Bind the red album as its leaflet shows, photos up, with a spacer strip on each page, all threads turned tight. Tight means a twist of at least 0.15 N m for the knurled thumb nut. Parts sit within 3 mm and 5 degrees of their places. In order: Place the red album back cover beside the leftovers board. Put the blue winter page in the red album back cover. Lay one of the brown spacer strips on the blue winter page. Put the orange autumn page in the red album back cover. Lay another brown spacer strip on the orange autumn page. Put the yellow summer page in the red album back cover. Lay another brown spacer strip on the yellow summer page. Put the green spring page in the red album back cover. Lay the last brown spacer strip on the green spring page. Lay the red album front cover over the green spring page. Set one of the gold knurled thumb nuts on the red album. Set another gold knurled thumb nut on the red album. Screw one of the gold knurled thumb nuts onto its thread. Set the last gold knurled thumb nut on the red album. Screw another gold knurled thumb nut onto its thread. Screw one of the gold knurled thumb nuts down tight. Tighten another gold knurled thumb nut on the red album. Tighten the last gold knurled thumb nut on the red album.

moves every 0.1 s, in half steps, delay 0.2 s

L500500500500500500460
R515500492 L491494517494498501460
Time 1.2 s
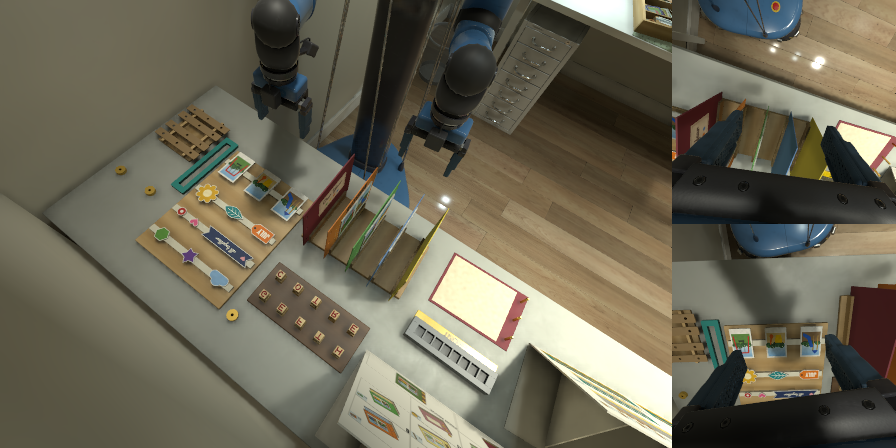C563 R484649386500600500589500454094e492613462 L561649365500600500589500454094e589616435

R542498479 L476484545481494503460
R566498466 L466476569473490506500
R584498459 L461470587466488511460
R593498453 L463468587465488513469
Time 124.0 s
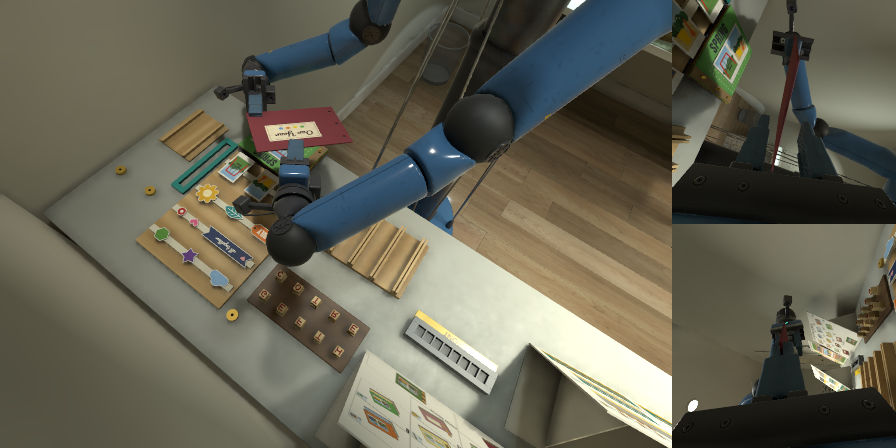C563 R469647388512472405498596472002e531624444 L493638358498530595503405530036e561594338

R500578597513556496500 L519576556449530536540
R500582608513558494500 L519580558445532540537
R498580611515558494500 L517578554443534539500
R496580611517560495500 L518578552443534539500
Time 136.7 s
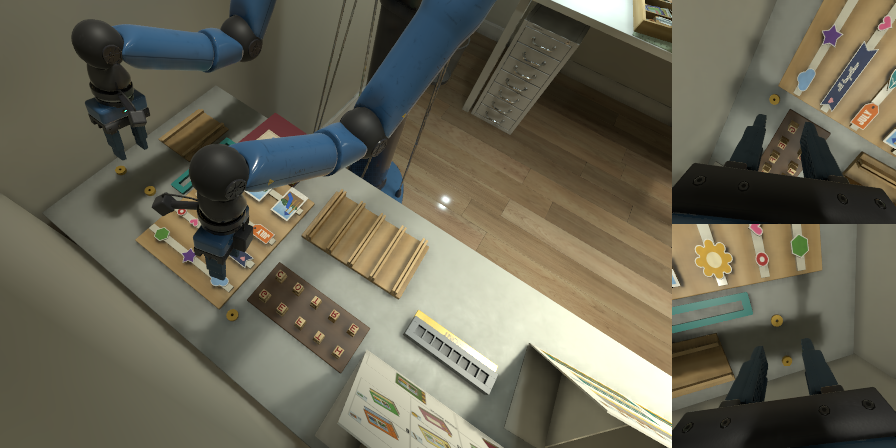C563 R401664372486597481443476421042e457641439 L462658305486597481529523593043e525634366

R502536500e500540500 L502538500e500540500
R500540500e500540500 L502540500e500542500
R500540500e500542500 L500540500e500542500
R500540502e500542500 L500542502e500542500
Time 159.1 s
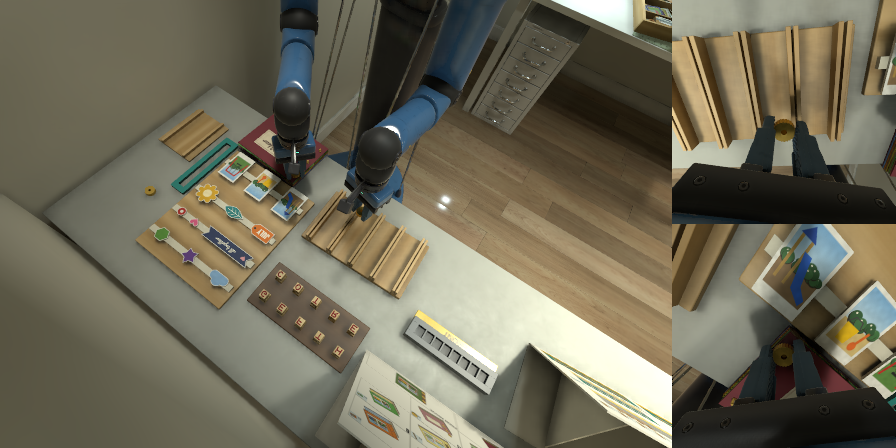C563 R490691382500600500403500476033e489641462 L531680349500600500434500575024e574642413

hold
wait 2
R502498502500454500500
R502498502500410500500
R500498500500394500500
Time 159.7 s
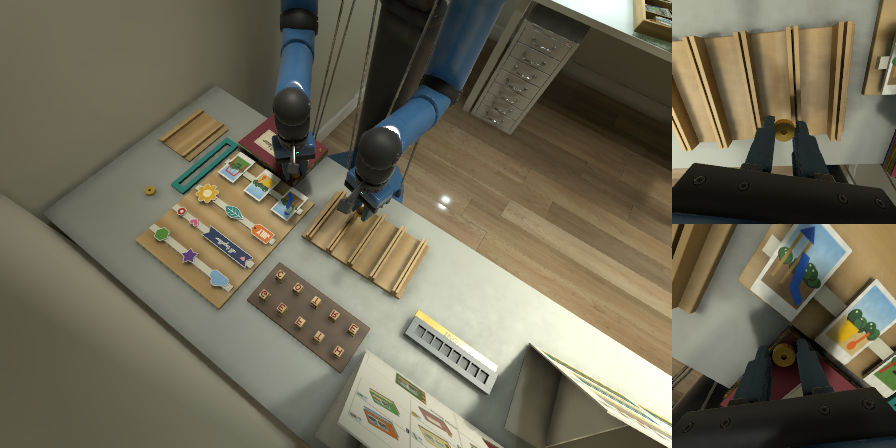C563 R490691383500600500407500463032e489641462 L531680349500600500434500575024e574642413

R500500500500394500500
R500500500500394500500
R500500500500392500500
R500498500500392500500
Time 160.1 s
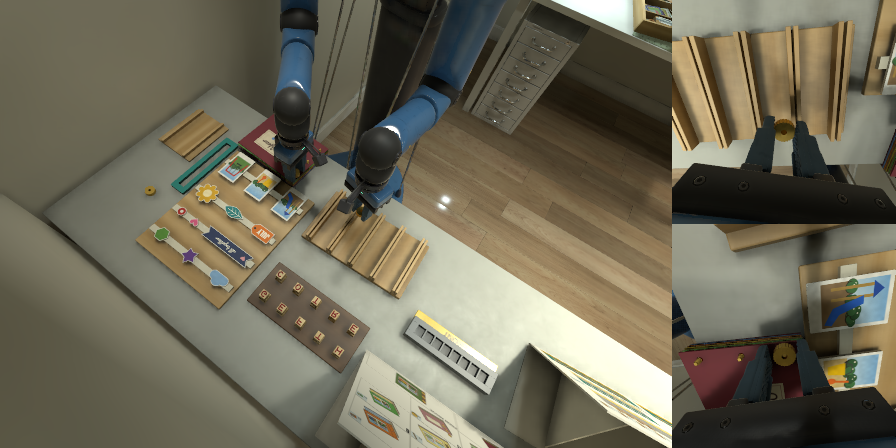C563 R490691383500600500462500408032e489641462 L531680349500600500434500575024e574642413

R500498500500392500500
R500498500500394500500
R500500500500394500500
R500500500498394500500
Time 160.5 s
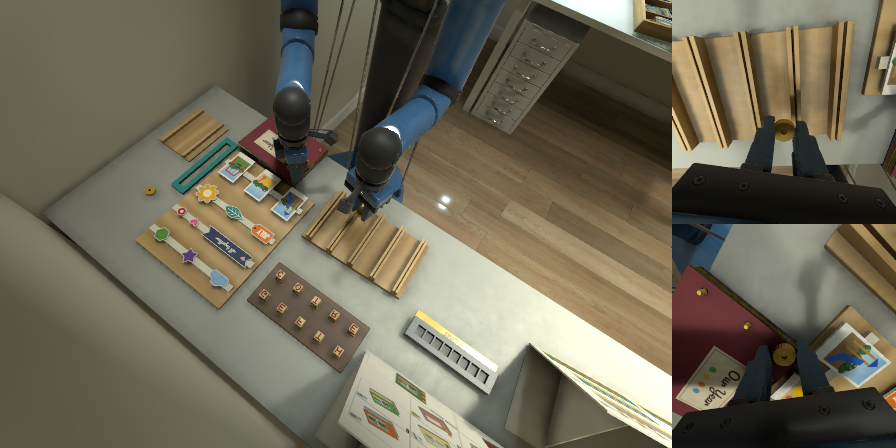C563 R490691383500600500532500405032e489641462 L531680349500600500434500575024e574642413

R500500500498392500500
R500500502500392500500
R500500502500394500500
R500500500500394500500
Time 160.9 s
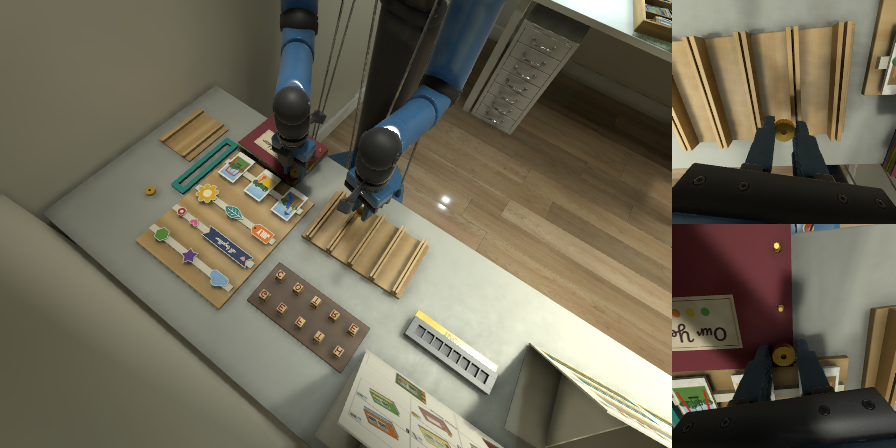C563 R490691383500600499591499458032e489641462 L531680349500600500434500575024e574642413

R500500500500392502500
R500498500500392502500
R502498500500394500500
R502500500500394500500
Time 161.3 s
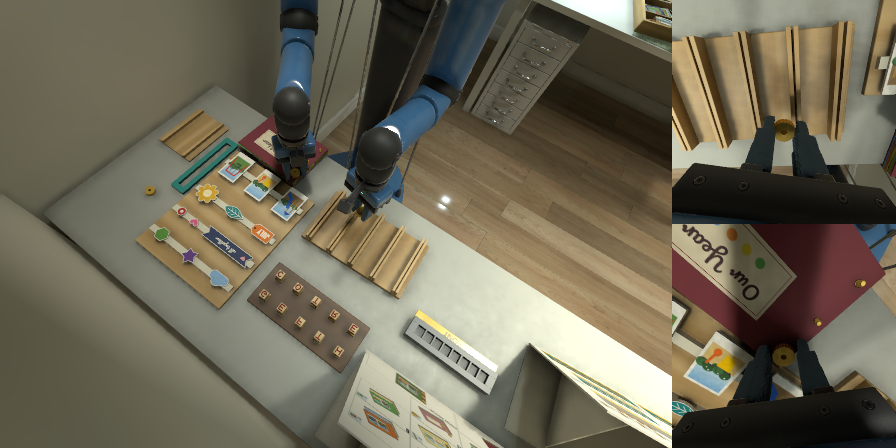C563 R490691383500600500593500538032e489641462 L531680349500600500434500575024e574642413

R500500500500392500500
R500500500500392500500
R500500500498402500468
R500500500498440500500
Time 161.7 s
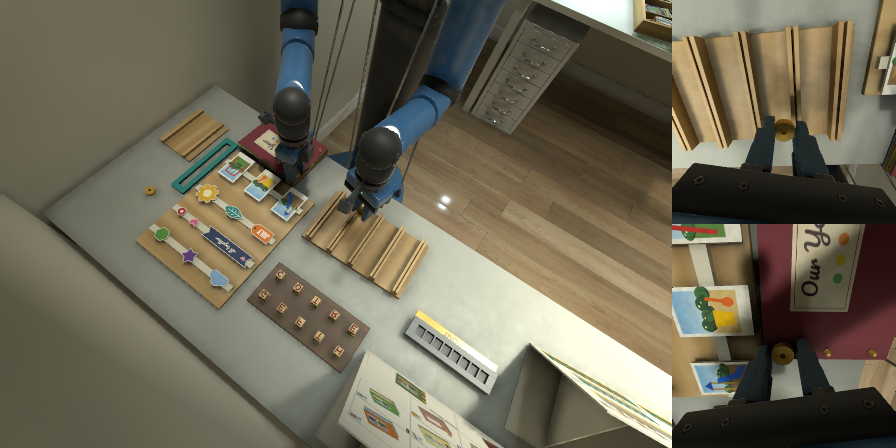C563 R490691383500600500527500596032e489641462 L531680349500600500434500575024e574642413

R500498500500480500500
hold
hold
hold
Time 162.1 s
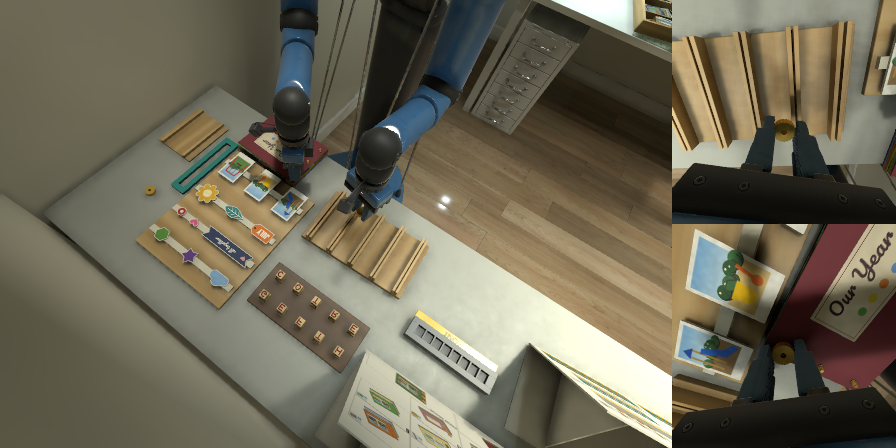C563 R490691383501600500500500600024e489641462 L531680349500600500434500575024e574642413

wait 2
R500500500500550500500
R500500500500598500500
R500500502500614500500
R500500502502618500500
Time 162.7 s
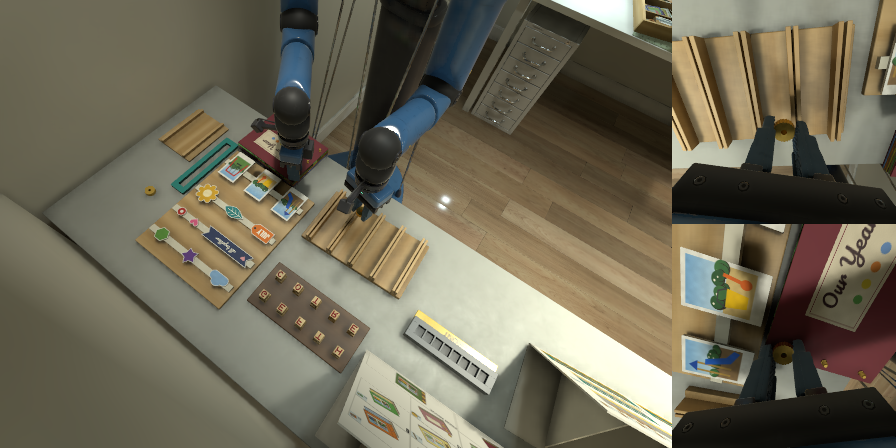C563 R490691383500600500526500597024e489641462 L531680349500600500434500575024e574642413

R500500502502618500500
R500500502500618500500
R500500502500618498500
R500500500500618498500
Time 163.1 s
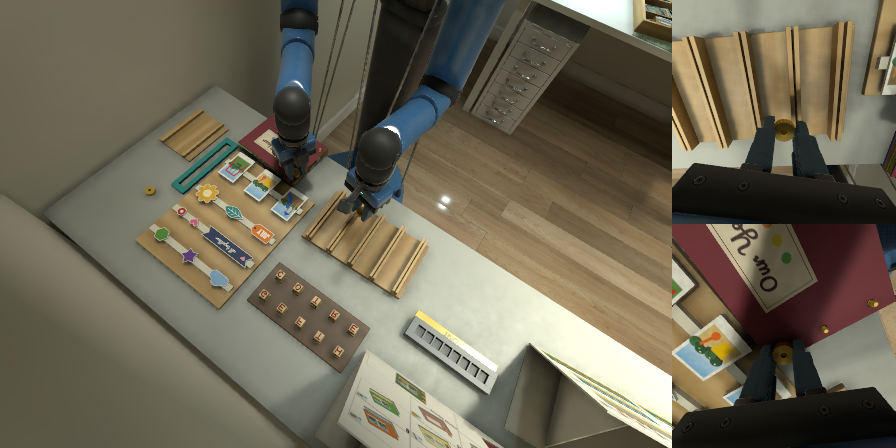C563 R490691383500600499591500541024e489641462 L531680349500600500434500575024e574642413

R502500500500618498500
R502500500500616498500
R502500500500616498500
R502500500500618498500
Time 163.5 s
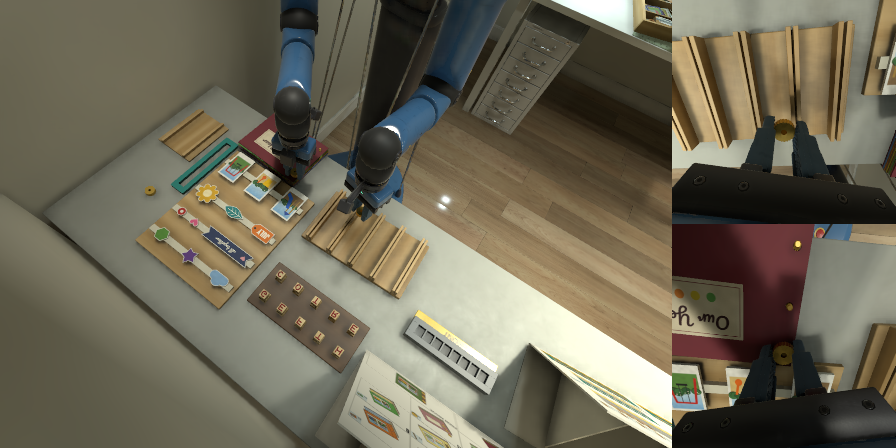C563 R490691383500600500584500445024e489641462 L531680349500600500434500575024e574642413

R502500500500618498500
R500500500500618498500
R500500500500618498500
R500500498500618500500
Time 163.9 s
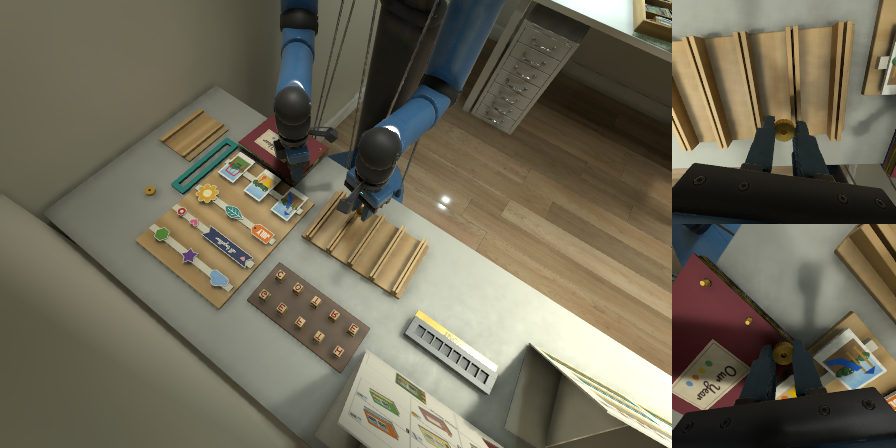C563 R490691383500600500510500400024e489641462 L531680349500600500434500575024e574642413

R500500498500616500500
R500500498500616500500
R500500500500618500500
R500500500500610500510
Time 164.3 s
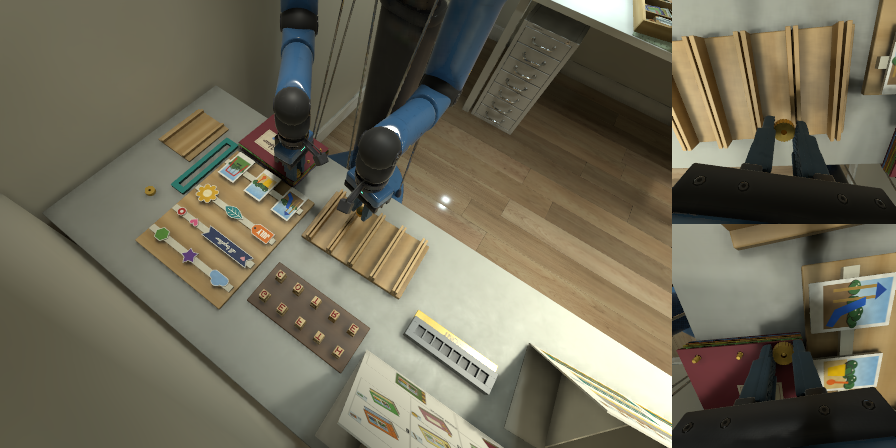C563 R490691383500600500437500422024e489641462 L531680349500600500434500575024e574642413

R500500500500570500509
hold
R500500500500504500500
hold
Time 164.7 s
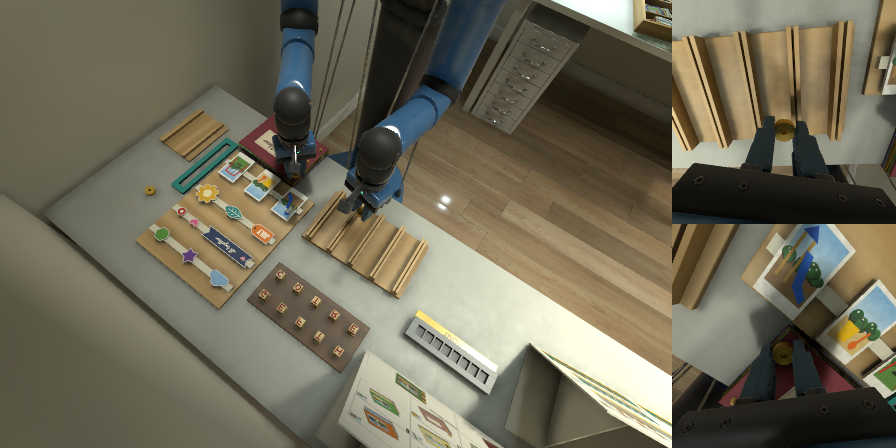C563 R490691383500600500403500476024e489641462 L531680349500600500434500575024e574642413

hold
hold
hold
R498480500498496500510 L485494471491512503500
R494460497498488498500 L467488440483524505500
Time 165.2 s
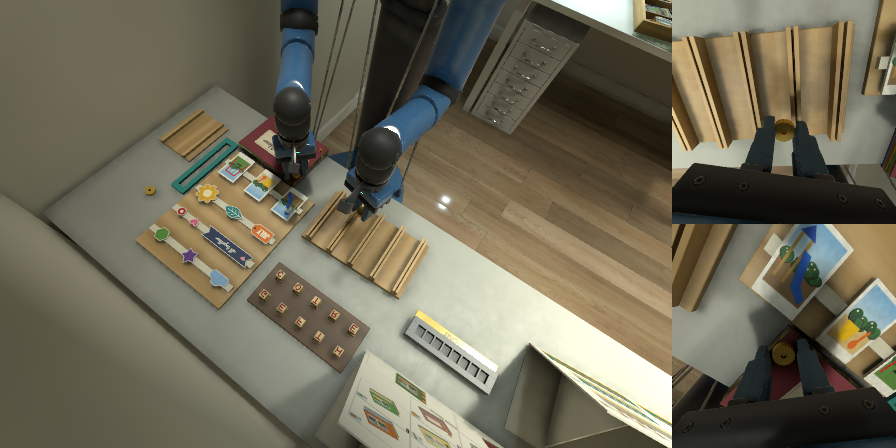C563 R490691383500600500403500476033e489641462 L531680349500600500434500575024e574642413

R479458494498468498500 L459476416470538511500
R457468489496446497500 L457468406459548517500
R433484489498432498500 L464486423463542516500
R413496488502426500500 L477512454474528510500
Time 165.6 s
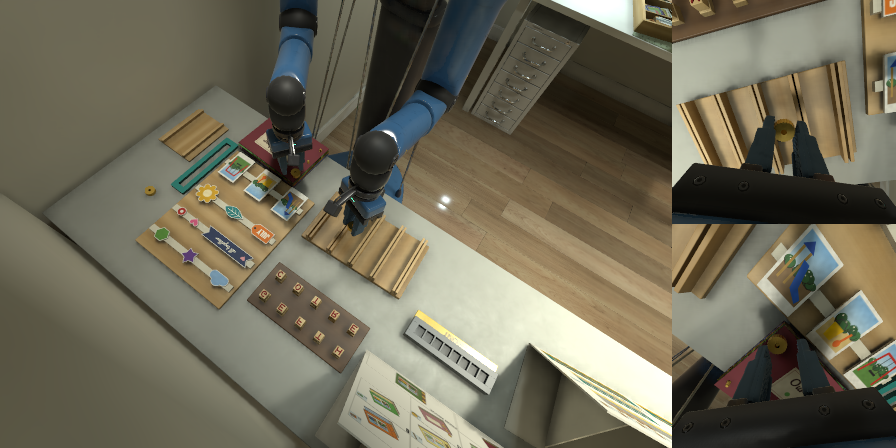C563 R486684382502600498409501459040e489641461 L524677335492598484452510587024e571642408

R397506487504426503500 L489516480487514504500
R385512485504428503500 L497506495496506501500
R379512486504430503500 L500500500
R377508486504430503500
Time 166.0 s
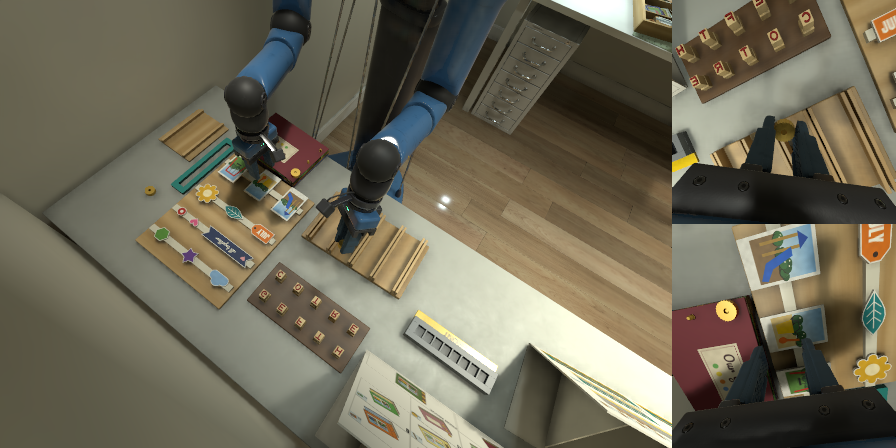C563 R466684379502600501443502418043e485639456 L519678326482594471467522592024e571642408

R377504486502432500500
R379500484500434500500
R377494484498432502500
R379488484496430501500
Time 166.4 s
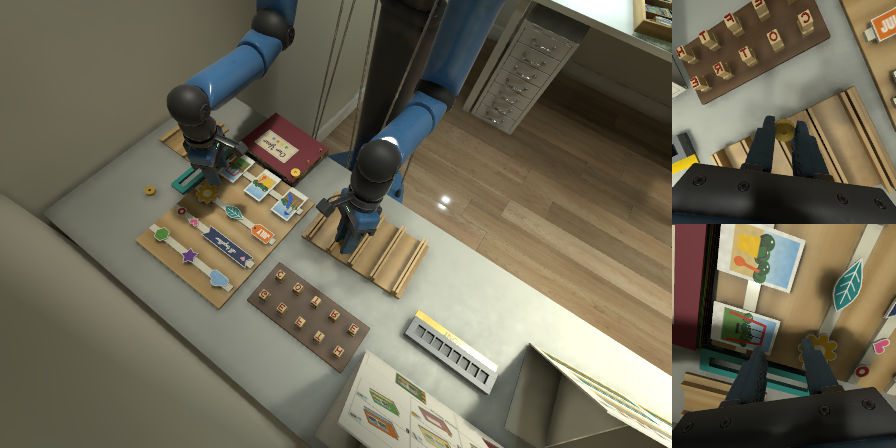C563 R439686375501600504492504400043e475635446 L520678326482594471468522592024e571642409

R384486481494428501500
R390490480494426501500
R406498482496426501500
R425506486498430502500
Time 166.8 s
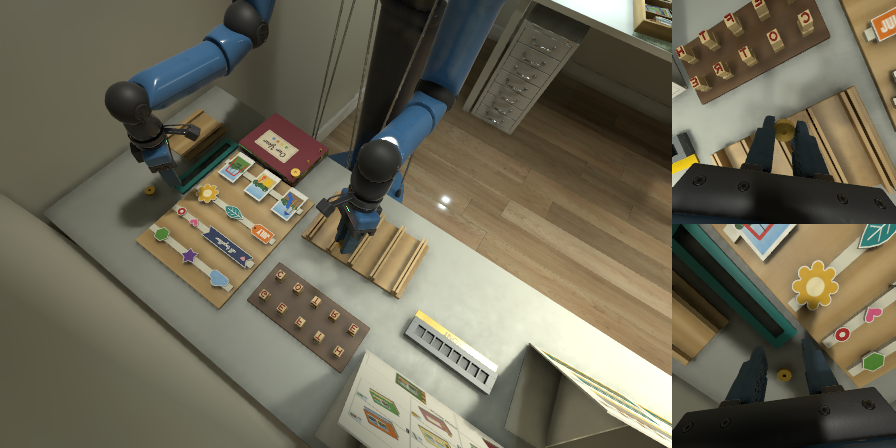C563 R410683371500600500550500413043e458625435 L520678326482594471468522592024e571642409

R453514490500444502500
R476516496500460502500
R492510499500478500500
hold
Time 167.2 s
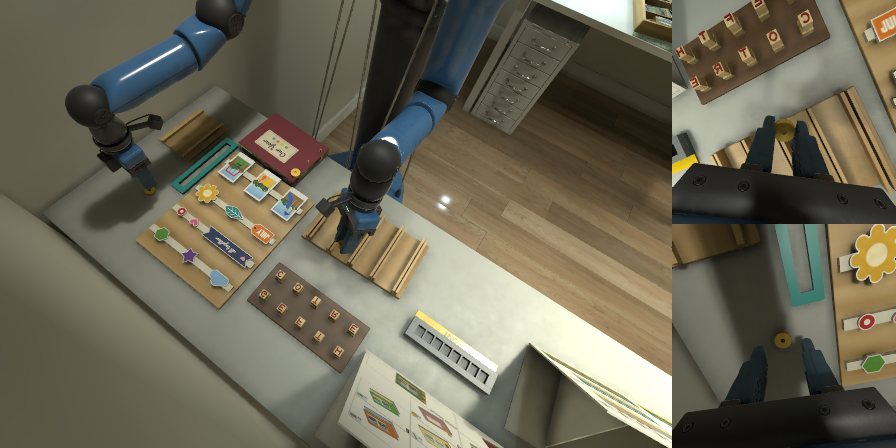C563 R399686369500600500580500440043e450618430 L519678326482594471468522592024e571642409

hold
R502522498
R500544498500500502500
R500542498
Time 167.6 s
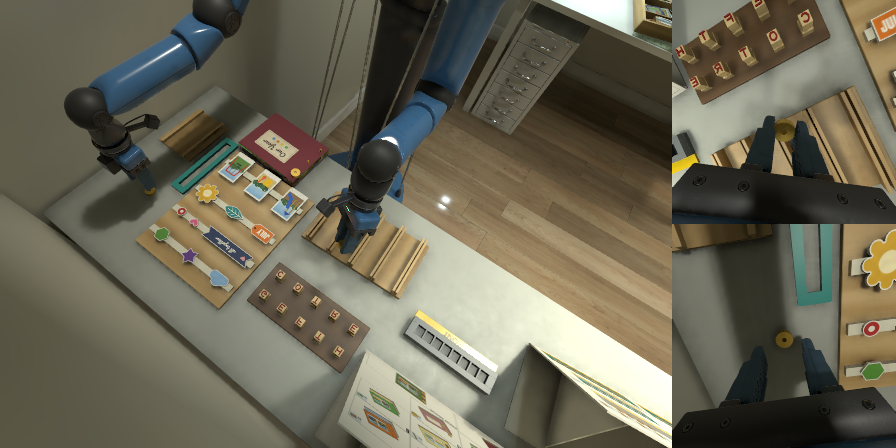C563 R399687369500600500583500445043e449617429 L520678326482594471468522592024e571642409

R500530498
R500524500
R500520500500500502460
R500510500500502502460
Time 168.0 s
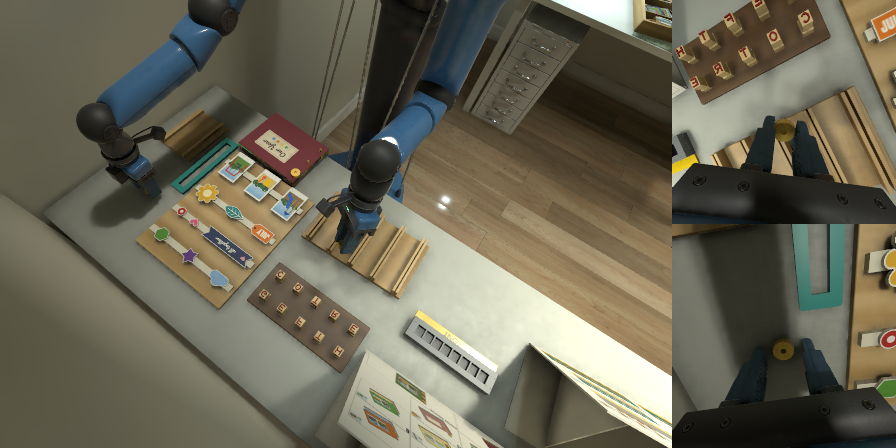C563 R399696368500600500583500445043e447614427 L519678326482594471468522592024e571642409

R502502500500502500460
R500500500500500500465
hold
hold
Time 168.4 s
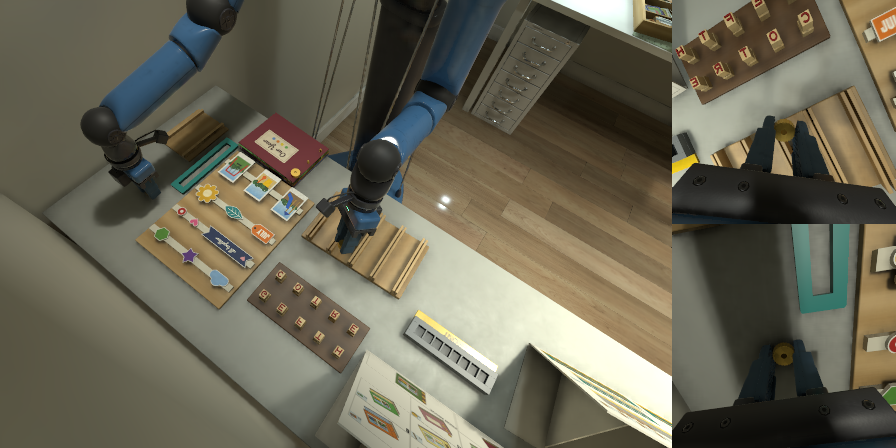C563 R399698368499600500583501444024e447613427 L520678326482594471468522592024e571642409

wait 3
R502480502500492500500
R508462503500480500500
R521458506500460498500
R537464508500438498500
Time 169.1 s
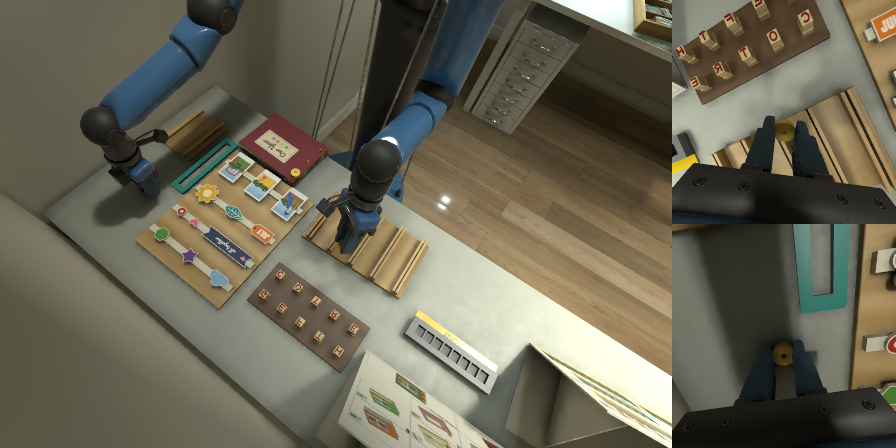C563 R399696368499600500584501446024e448614428 L519678326482594471468522592024e571642409

R551472510502428498500
R561480514502426498500
R568486517505426497500
R576490519505424497500
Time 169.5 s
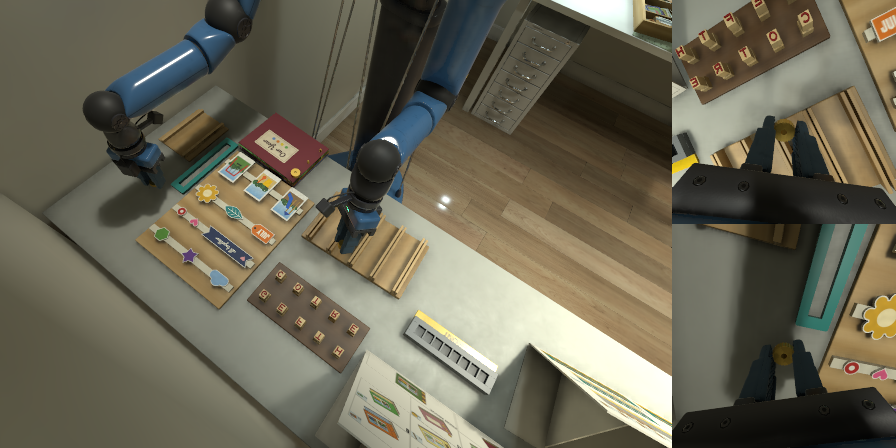C563 R408688370500600500600500492024e457624435 L520678326482594471468522592024e571642409

R580494519503424496500
R584498522503426496500
R584500522505426497500
R583500524505426497500
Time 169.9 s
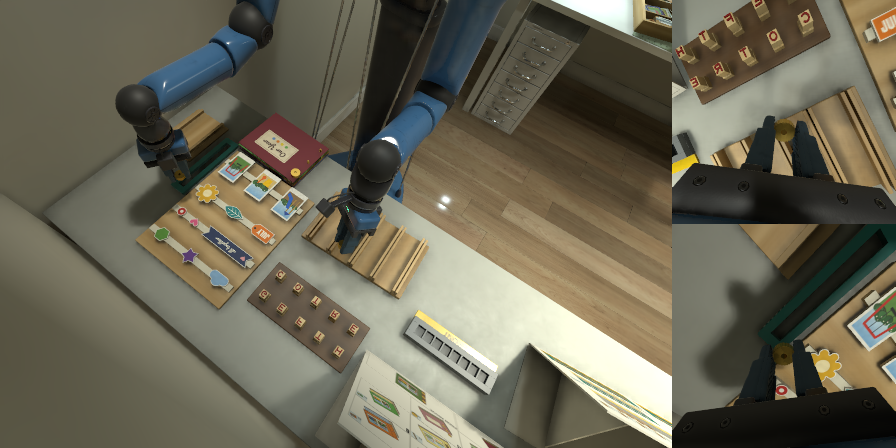C563 R424686375501600503588498547024e467632442 L519678326482594471468522592024e571642409

R581500524503426496500
R581500526501426496500
R579500525501426496500
R577500525501426496500
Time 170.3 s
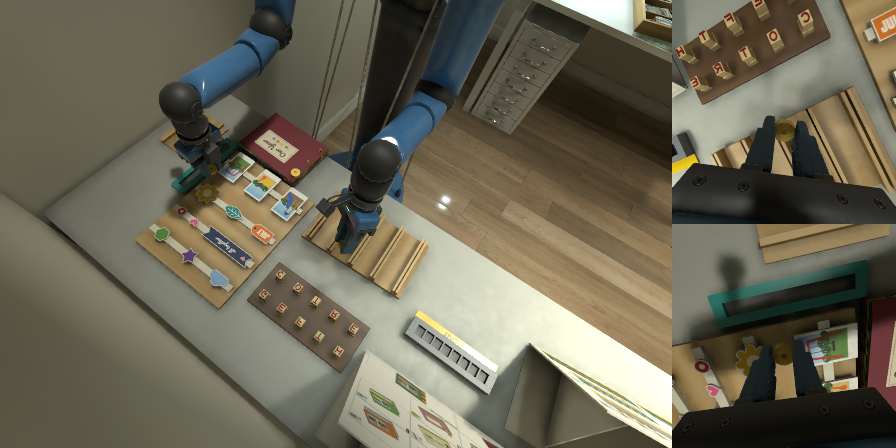C563 R440686379500600506555495583024e475635447 L520678326482594471468522592024e571642409

R577498525499426496500
R575498523499426496500
R573496522498426498500
R571496522498426498500
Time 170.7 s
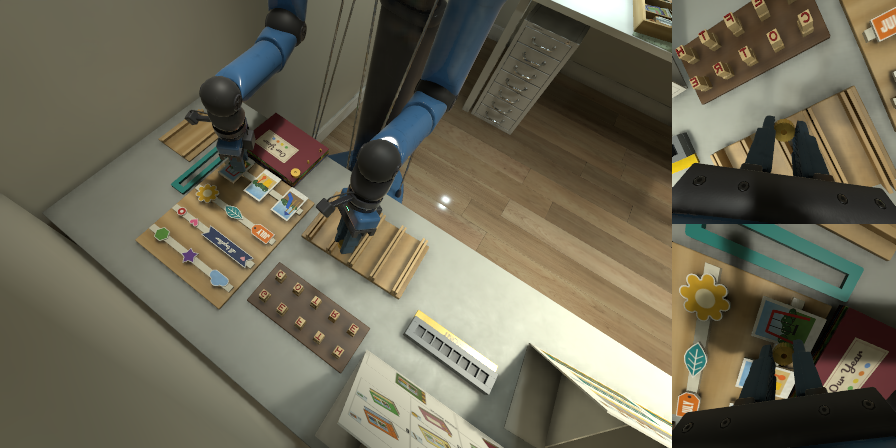C563 R460685386499600505494495600024e484640459 L520678326482594471468522592024e571642409

R571496522498426498500
R571494522497426495500
R573494522497426495500
R573496522498426498500
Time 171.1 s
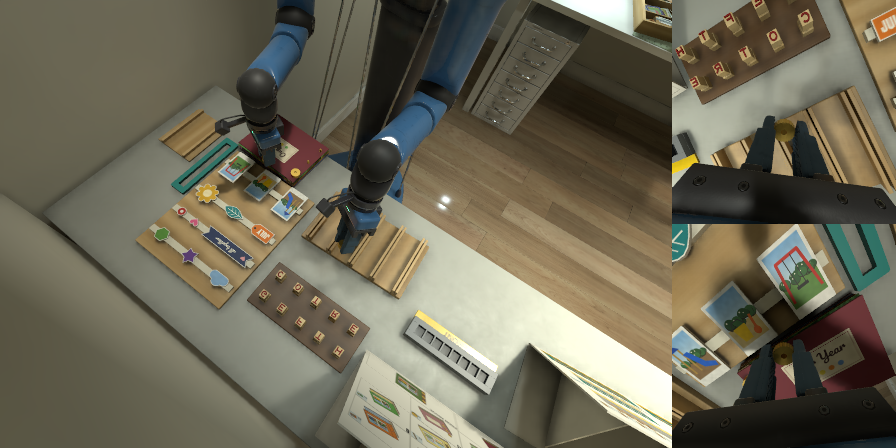C563 R475685390498600503441496581024e488641467 L520678326482594471468522592024e571642409

R573498524498428498500
R569498526498432498500
R555500521498444498500
R540500517498460498500
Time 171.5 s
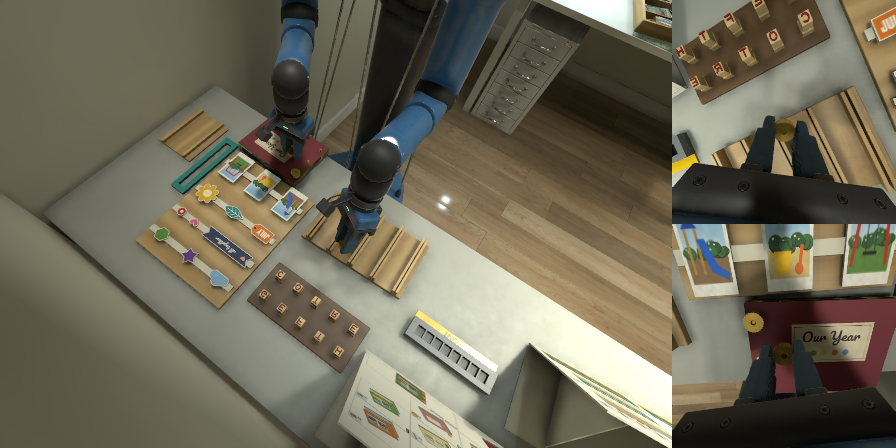C563 R490684395499600501410498543024e489642473 L520678326482594471468522592024e571642409

R521500510500480498500
hold
hold
R500500500
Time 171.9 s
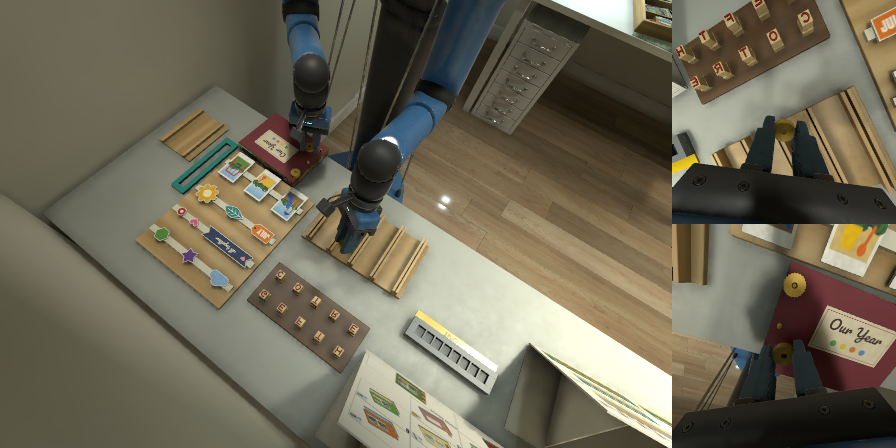C563 R499684399500600500401500513024e490642476 L520678326482594471468522592024e571642409

R501500496
R497508479500502498500
R494516464500504498500
R497520471
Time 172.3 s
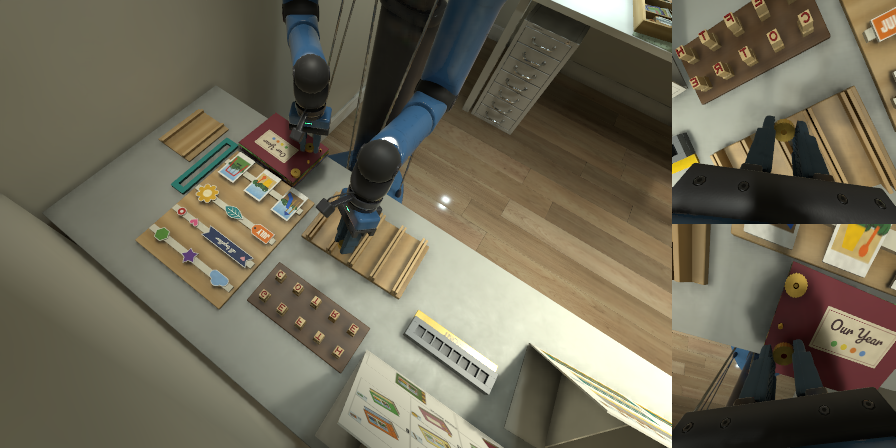C563 R499684398500600500401500513024e490642474 L520678326482594471468522592024e571642409

R498518488
R498512498
hold
hold
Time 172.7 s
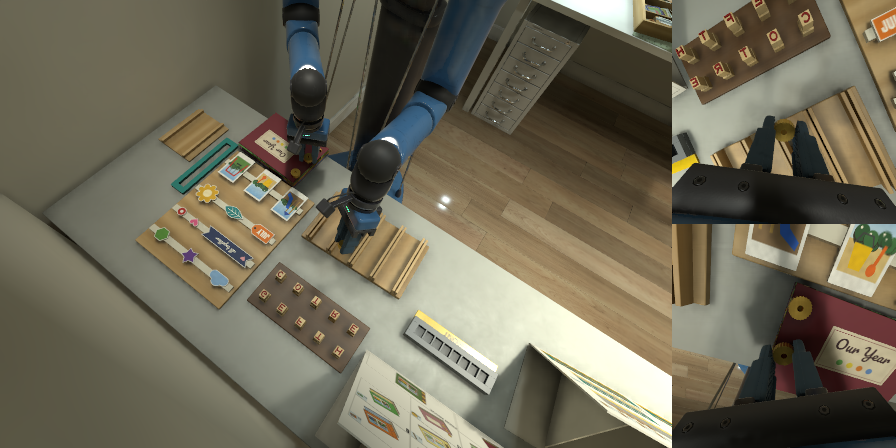C563 R498688393501600500401501515024e490642471 L520678326482594471468522592024e571642409

hold
hold
hold
hold
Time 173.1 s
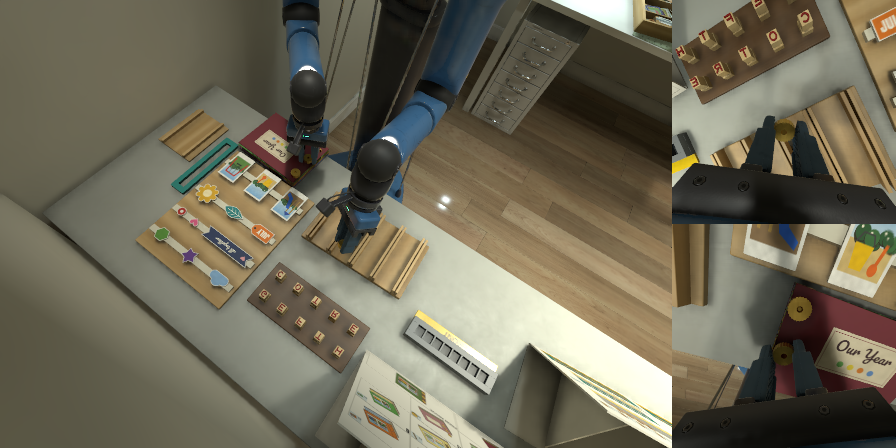C563 R498688393501600500401501515024e490642471 L520678326482594471468522592024e571642409

R502504502
R502508502
R500510500500500502500
R500508500
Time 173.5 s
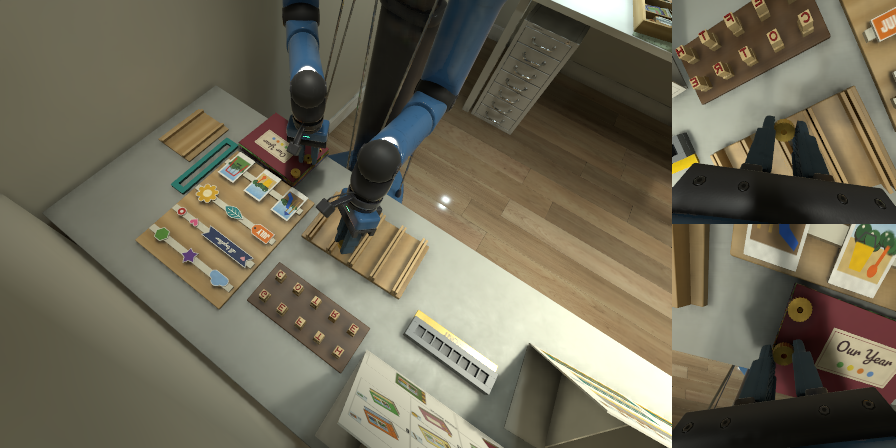C563 R498689393501600500401501515024e490642472 L520678326482594471468522592024e571642409

R500504500
R500500500
hold
hold
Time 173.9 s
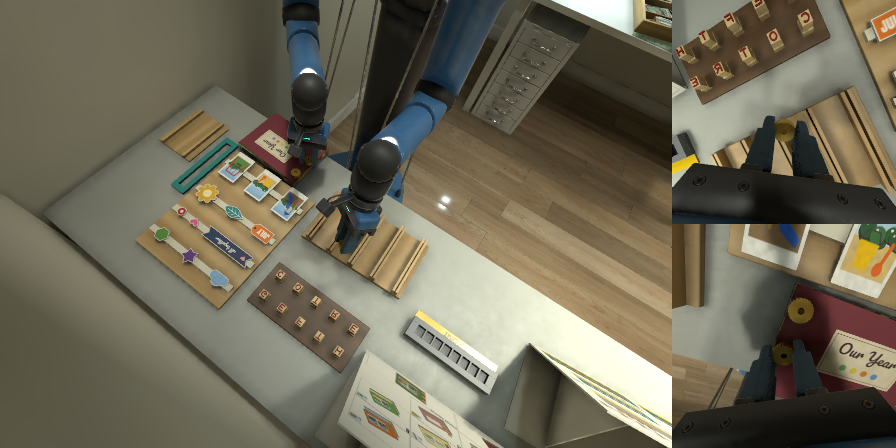C563 R498690393500600500401500515024e490642472 L520678326482594471468522592024e571642409

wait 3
R500500500500508500500
R500500500500550500500
R500502500500594500500
R500502500500614500500
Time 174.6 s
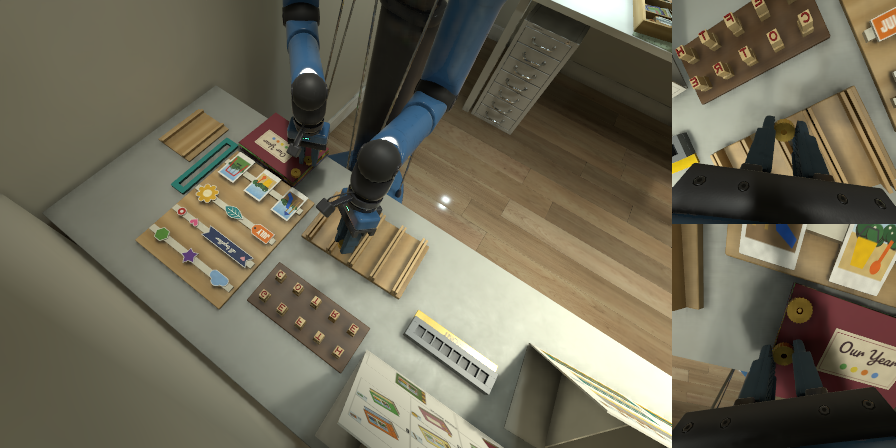C563 R498690393500600500405500530024e490642472 L520678326482594471468522592024e571642409

R500502500500618500500
R500502500500616500500
R500502500500616500500
R500502500500618500500
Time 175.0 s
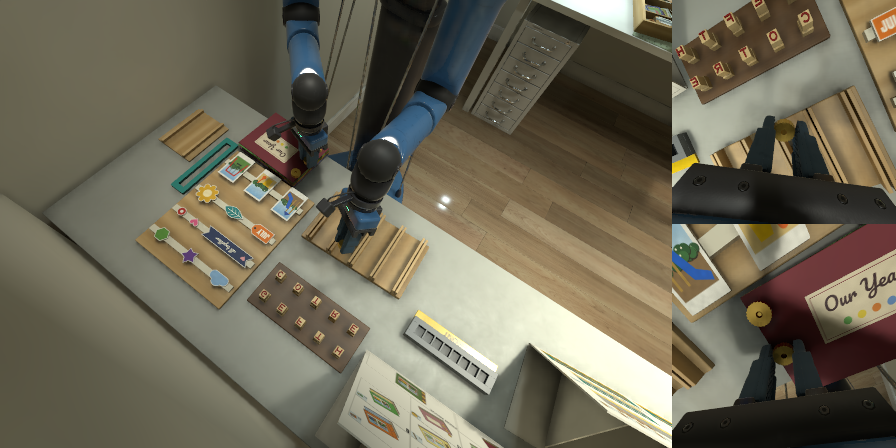C563 R498690393500600500452500588024e490642472 L520678326482594471468522592024e571642409

R500502500500618500500
R500502500500616500500
R500502500500618500500
R500502500500618500500
